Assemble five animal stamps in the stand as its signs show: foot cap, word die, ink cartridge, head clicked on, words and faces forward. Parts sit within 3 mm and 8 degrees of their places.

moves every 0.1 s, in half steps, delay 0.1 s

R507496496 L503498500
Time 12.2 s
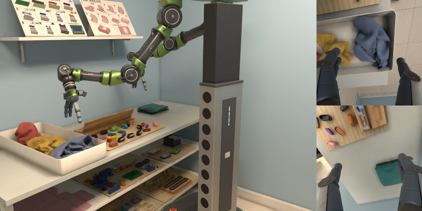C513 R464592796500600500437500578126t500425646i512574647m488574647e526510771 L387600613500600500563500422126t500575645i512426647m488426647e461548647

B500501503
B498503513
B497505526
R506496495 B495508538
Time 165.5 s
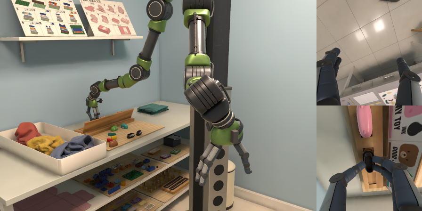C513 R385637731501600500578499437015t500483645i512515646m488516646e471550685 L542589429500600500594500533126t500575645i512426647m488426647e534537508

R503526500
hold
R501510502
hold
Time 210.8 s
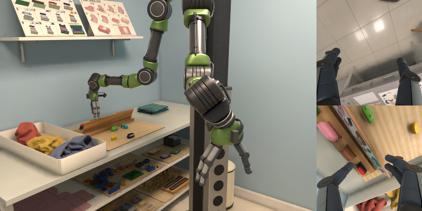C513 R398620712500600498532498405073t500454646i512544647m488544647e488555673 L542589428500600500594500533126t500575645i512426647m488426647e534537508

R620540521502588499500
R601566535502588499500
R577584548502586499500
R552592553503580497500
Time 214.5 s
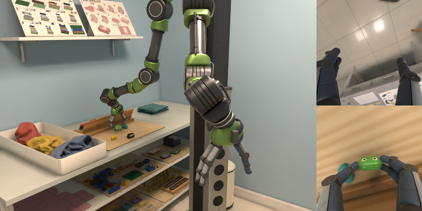C513 R431647720500600500411500455048t500468645i512533646m488533647e485554678 L542589428500600500594500533126t500575645i512426647m488426647e534537508

R513512497499544498500
R507508499
hold
hold
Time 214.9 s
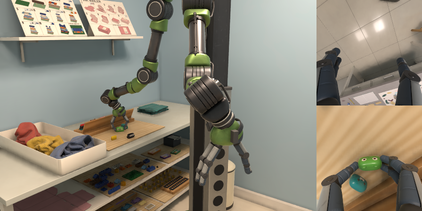C513 R433649719501600500402501479048t500468645i512533646m488533647e483554680 L542589429500600500594500533126t500575645i512426647m488426647e534537508

hold
Rt500510498i500492499m500492499
Rt500503500i500497500m500497500
Rt500499500i500501500m500501500
Rt500498500i500502500m500502500
Rt500497500i500503500m500503500
Rt500496500i500504500m500504500
Rt500492500i500507500m500507500
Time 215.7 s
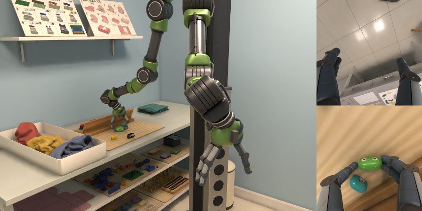C513 R433649719501600500402501479055t500464645i512536646m488536647e483554680 L542589429500600500594500533126t500575645i512426647m488426647e534537508

Ri500505500
Rt500496500
hold
Ri500501500
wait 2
R500490503500506500500
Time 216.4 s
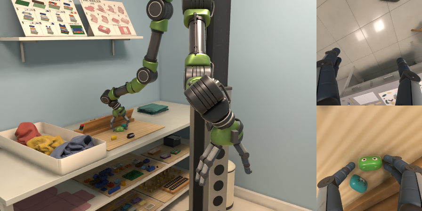C513 R433649719501600500402501479066t500458645i512541646m488541647e483554680 L542589429500600500594500533126t500575645i512426647m488426647e534537508

R501482504500516500500
R501480504500540500500
R503484503500564500500
R501486502500588500500
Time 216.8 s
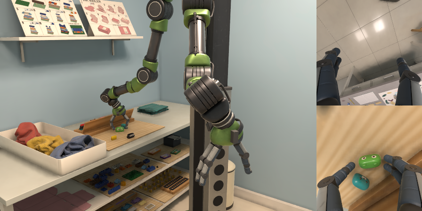C513 R433647719500600500400500496066t500458645i512541646m488541647e483554681 L542589428500600500594500533126t500575645i512426647m488426647e534537508

R501488502500604500500
R503488503499612498500
R503488503497614500500
R503486503498614501500
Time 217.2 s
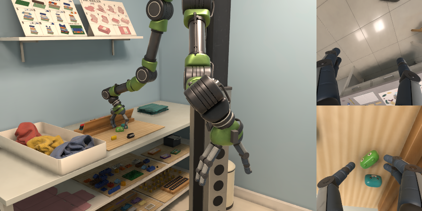C513 R433645719500600500415500552066t500458645i512541646m488541647e482553684 L542589429500600500594500533126t500575645i512426647m488426647e534537508

R501486502500614500500
R503488500500606500500
R503490500500594500500
R503492500499570498500
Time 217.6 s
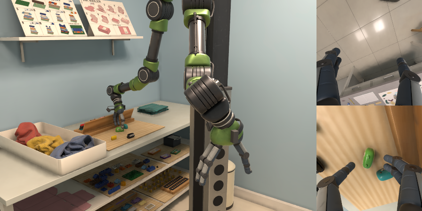C513 R433643719500600500459500591066t500458645i512541646m488541647e486554684 L542589429500600500594500533126t500575645i512426647m488426647e534537508

R501492502500548500500
hold
R503498500498512501500
R501500502
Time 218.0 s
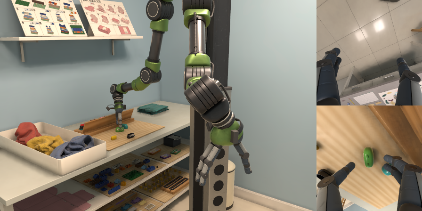C513 R433642719500600500479500598066t500458645i512541646m488541647e488555683 L542589429500600500594500533126t500575645i512426647m488426647e534537508

hold
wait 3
R500502500t500505500i500495500m500495500
R499506498
R499510498t500505500i500495500m500495500
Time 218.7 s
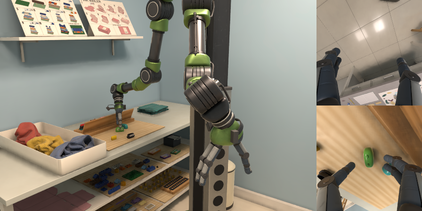C513 R433642719500600500479500598062t500460645i512539646m488540647e488554683 L542589429500600500594500533126t500575645i512426647m488426647e534537508

R500514500t500505500i500495500m500495500
R500514500t500505500i500495500m500495500
R500516503t500505500i500495500m500495500
R501516502t500505500i500495500m500495500
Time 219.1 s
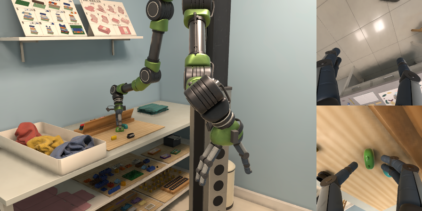C513 R432644719500600499479501598051t500466645i512534647m488534647e487554684 L542589429500600500594500533126t500575645i512426647m488426647e534537508

R501518502t500505500i500495500m500495500
R501522502t500505500i500495500m500495500
R501526502503500500500t500505500i500495500m500494500
R501520502t500505500i500495500m500494500
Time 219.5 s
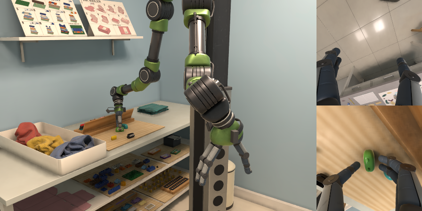C513 R432647719500600500479500598039t500472645i512528647m488528647e486554685 L542589429500600500594500533126t500575645i512426647m488426647e534537508

R501512502t500505500i500495500m500494500
R501504502500500500500t500505500i500495500m500494500
Rt500505500i500495500m500494500
Rt500505500i500495500m500494500
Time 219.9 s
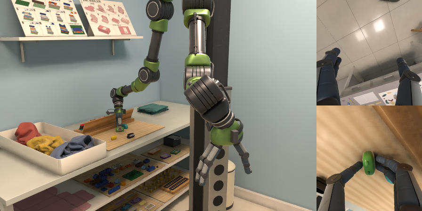C513 R432649719500600501479499598027t500478645i512522647m488521647e485554685 L542589429500600500594500533126t500575645i512426647m488426647e534537508

Rt500499500i500495500m500499500
Rt500505498i500496499m500495498
Rt500518493i500488496m500486495
Rt500529486i500480491m500478490
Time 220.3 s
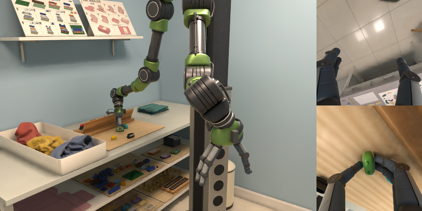C513 R432649719500600500479500598024t500478645i512519647m488519647e485554685 L542589429500600500594500533126t500575645i512426647m488426647e534537508

Rt500531484i500477490m500475489
R500490503t500529485
R501476504
R501454507500514500500t500528486
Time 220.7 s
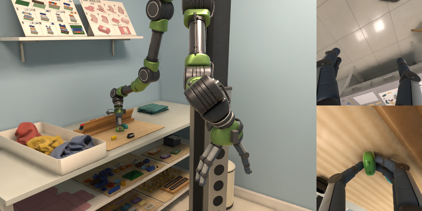C513 R432649719500600500479500598021t500481644i512519646m488519647e486554685 L542589429500600500594500533126t500575645i512426647m488426647e534537508

R500434513500538500500
R498418523501566502500
R497410534503590500500
R493408548503608500500
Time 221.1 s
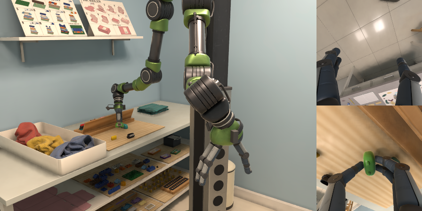C513 R432638721500600501502499600021t500481644i512519646m488519647e491555681 L542589429500600500594500533126t500575645i512426647m488426647e534537508

R489412559502616499500
R483422570500620500500
R475434579500620500500
R467452585502620499500
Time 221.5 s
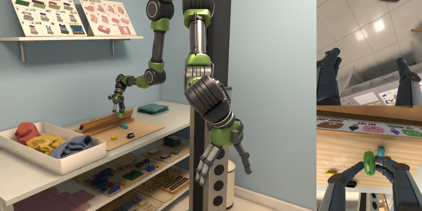C513 R430625731502600502560497580021t500481644i512519646m488519647e495556679 L542589428500600500594500533126t500575645i512426647m488426647e534537508

R460470592502620499500
R453490593502620499500
R450508592502620499500
R449522591502620499500
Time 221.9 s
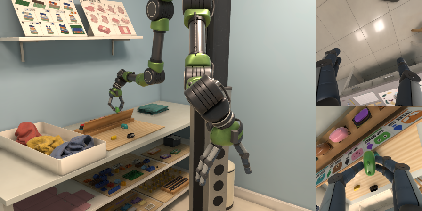C513 R424620745504600500597496525021t500481644i512519646m488519647e492555683 L542589429500600500594500533126t500575645i512426647m488426647e534537508

R449532591502618499500i500476489
R452536585502612499500
R457536576502600499500
R465530561503576500500
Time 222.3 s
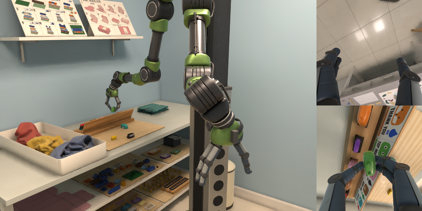C513 R416625759505600497592494462021t500481644i512519646m488519647e484552691 L542589429500600500594500533126t500575645i512426647m488426647e534537508

R475522542503544500500
R485514526
hold
R500502506500502500500
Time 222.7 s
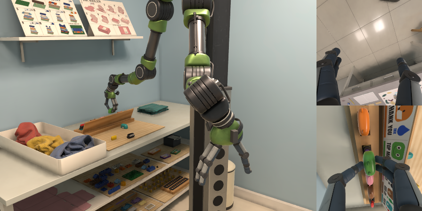C513 R412629766504600496579494440021t500481644i512519646m488519647e479550695 L541589429500600500594500533126t500575645i512426647m488426647e534537508

hold
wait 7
R503500500
hold
hold
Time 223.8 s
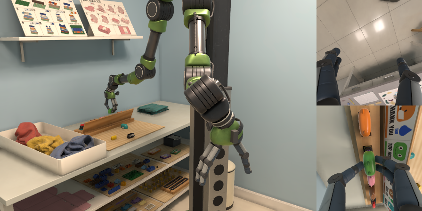C513 R412629766504600496579494439021t500481644i512519646m488519647e479550696 L542589429500600500594500533126t500575645i512426647m488426647e534537508

R503516500
R504534502502498499500
R504546502
R504548502t500527487m500474489
R503542500
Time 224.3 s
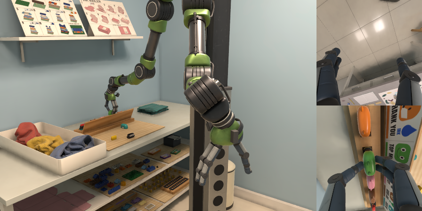C513 R412634766505600497579494440021t500481644i512519646m488519647e478549697 L542589429500600500594500533126t500575645i512426647m488426647e534537508

R501536502
R503532500
R503532500
R503532500
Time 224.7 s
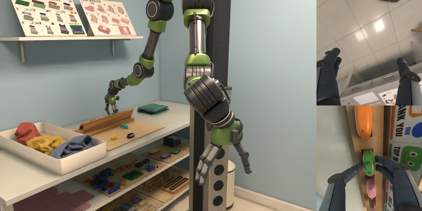C513 R412640766505600497580494440021t500481644i512519646m488519646e476548699 L542589429500600500594500533126t500575645i512426647m488426647e534537508

R503538500500498500500
R503538500t500528486i500477490m500475489
hold
hold
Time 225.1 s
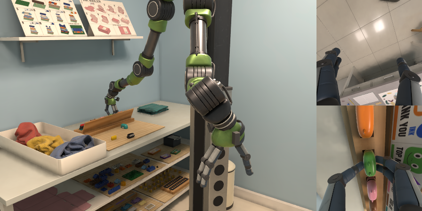C513 R412640766504600498580495440021t500482643i512520646m488520646e475546701 L542590428500600501594500533126t500575645i512426647m488426647e534537508

R506534498
hold
hold
R507516496t500513495i500487497m500486497
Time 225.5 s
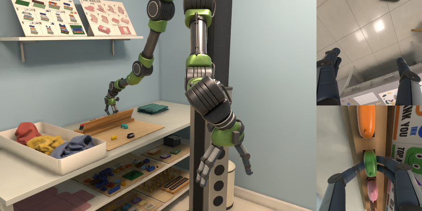C513 R412641766504600498580495440021t500484642i512521645m488521646e474546701 L542590428500600501594500533126t500575645i512426647m488426647e534538509

R507502496t500499500i500499500m500499500
R507498496t500499500i500501500m500501500
R506496498t500498500i500503500m500503500
R503484500t500498500i500504500m500504500
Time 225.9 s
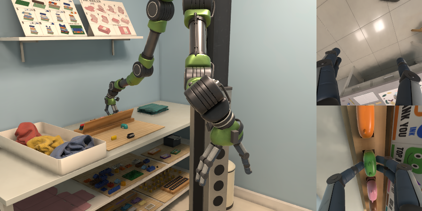C513 R412640766505600497580494440025t500481643i512522646m488522646e476548699 L541589429500600500594500533126t500575645i512426647m488426647e534538508

R503464500501496502500t500492501i500508500m500507500
R510438494501478502500t500489502i500506501
R523420481503456503500m500505501
R543416461501430502500i500502501
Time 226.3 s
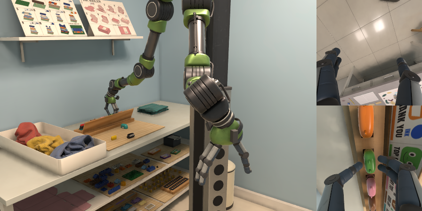C513 R413634766505600498583495445040t500472644i512529646m488529646e480550695 L542589429500600500594500533126t500575645i512426647m488426647e534537508

R560420441500412503500t500498501
R576436425498402504500t500499501i500501500
R585454418498398504500
R588482412498396504500
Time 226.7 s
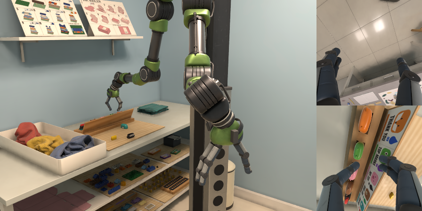C513 R422622756504600501599496488045t500468645i512530647m488531647e491555685 L542589429500600500594500533126t500575645i512426647m488426647e534537508

R585512412498394504500
R573550422497394503500
R556582437494396502500
R536598453494404502500
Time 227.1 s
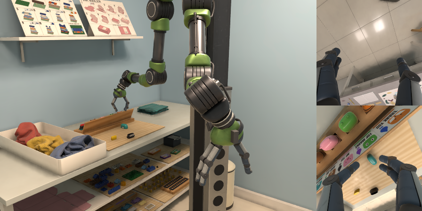C513 R435625743502600502590498544045t500468646i512531647m488531647e497556679 L542589428500600500594500533126t500575645i512426647m488426647e534537508

R521598469496416501500
R511578482496442501500
R507554489498466501500
R503530495
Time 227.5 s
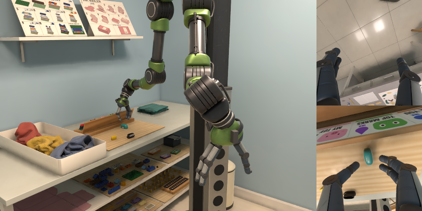C513 R438639737500600501563499578045t500468646i512531647m488531647e494555683 L541589429500600500594500533126t500575645i512426647m488426647e534537508

hold
hold
hold
hold
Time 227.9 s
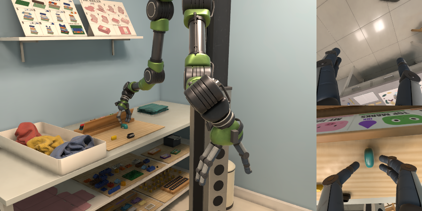C513 R438642737500600501560500580045t500468646i512531647m488531647e493555684 L542589428500600500594500533126t500575645i512426647m488426647e534537508

hold
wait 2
R503520503t500504500i500496500m500495500
R501538504499500498500t500505500i500495500m500494500
R501546504t500505500i500495500m500494500
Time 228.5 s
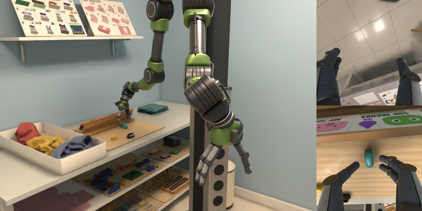C513 R438643737500600501560500580042t500470646i512529647m488529647e493555685 L542589429500600500594500533126t500575645i512426647m488426647e534537508

R501540502499502498500t500505500i500495500m500494500
R501526502t500505500i500495500m500494500
Rt500505500i500495500m500494500
Rt500505500i500495500m500494500
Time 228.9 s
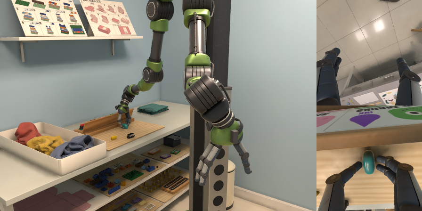C513 R438649737501600500560500580029t500476646i512523647m488521647e491554687 L541589429500600500594500533126t500575645i512426647m488426647e534537508

Rt500505500i500495500m500494500
Rt500500499i500495500m500499500
R501502502t500507498i500496499m500494498
Rt500519492i500488495m500485494
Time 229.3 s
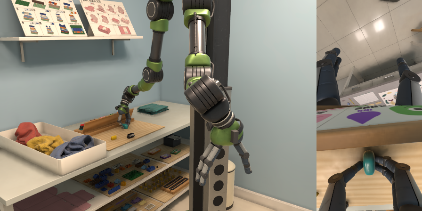C513 R438649737501600500561500580025t500477646i512519647m488519648e491554687 L542589428500600500594500533126t500575645i512426647m488426647e534537508

Rt500530486i500480491m500477490
R500492500t500531484i500477490m500475489
R499476498
R496458493498486501500m500474488
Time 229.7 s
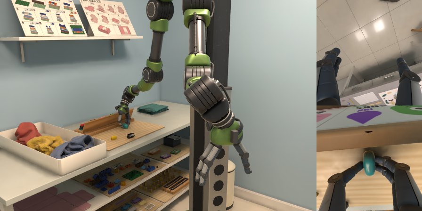C513 R438649737501600500561500580021t500481644i512519646m488518647e491554687 L542589429500600500594500533126t500575645i512426647m488426647e534537508

R494446487500460500500t500529486
R488438479500428500500
R482438473502402499500
R476440468504386502500
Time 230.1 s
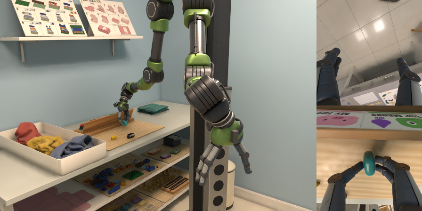C513 R437641734500600501540499592021t500481644i512519646m488518647e491555685 L542589429500600500594500533126t500575645i512426647m488426647e534537508

R473442465511380504500
R468446462519380510500
R464450460530380517500
R459454461532376520500
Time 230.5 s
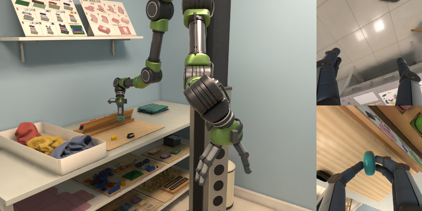C513 R432632729495600507476492597021t500481644i512519646m488518647e490555682 L541589429500600500594500533126t500575645i512426647m488426647e534537508

R455458465533370517500
R447462469528364508500
R441466474523360496500
R437472478515362484500
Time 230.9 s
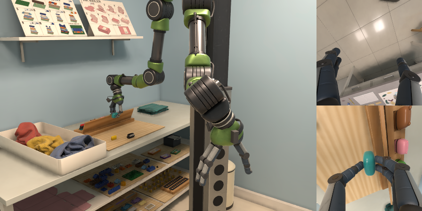C513 R424625724478596515420473554021t500481644i512519646m488518647e492556677 L542589428500600500594500533126t500575645i512426647m488426647e534537508

R432476482508366475500
R427480485500372466500
R426484490495380460500
R426490490496384464500
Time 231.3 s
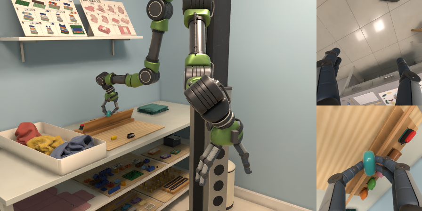C513 R412621720484599504402485485021t500481644i512519646m488518647e480553680 L542589429500600500594500533126t500575645i512426647m488426647e534537508

R427494491499382477500
R428498493499378490500
R428502493500374497500
R430508491500372500500
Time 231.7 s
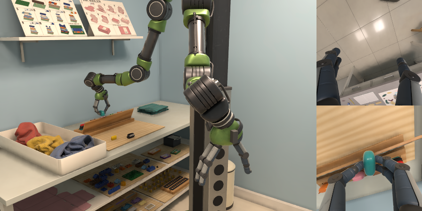C513 R400621719497600497431495428021t500481644i512519646m488518647e471550680 L541589429500600500594500533126t500575645i512426647m488426647e534537508

R430512489498372501500
R430516489498372501500
R430518486498372501500t500528486i500476489
R430522486500372503500
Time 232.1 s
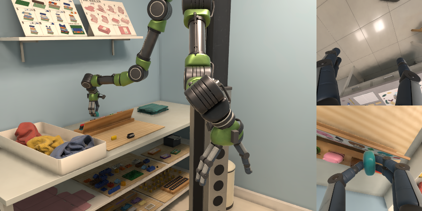C513 R389622717501600494495494400021t500481644i512519646m488518647e469550679 L542589429500600500594500533126t500575645i512426647m488426647e534537508

R432524484498372501500
R434524487500382503500
R438522489498396504500
R448518494500422506500
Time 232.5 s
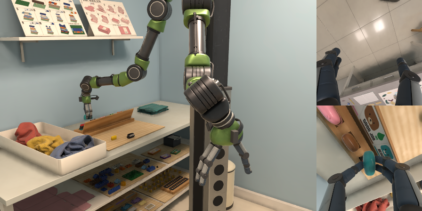C513 R378626715505600496560494420021t500481644i512519646m488518647e466548680 L542589429500600500594500533126t500575645i512426647m488426647e534537508

R462514495498454504500
R477508498
R489504499
hold
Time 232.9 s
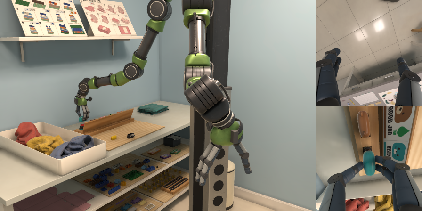C513 R372629714505600497579494439021t500481644i512519646m488518647e462547681 L542589429500600500594500533126t500575645i512426647m488426647e534537508

hold
hold
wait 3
R504518502500496500500
R506536500500494500500
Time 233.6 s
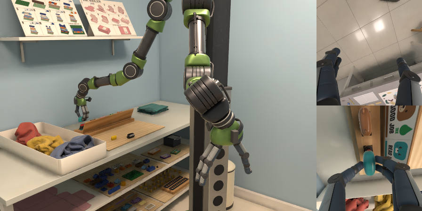C513 R371629714504600496579494439021t500481644i512519646m488518647e462547682 L542589429500600500594500533126t500575645i512426647m488426647e534537508

R506548500
R504550502
R504544502500498500500
R501536502500498500500
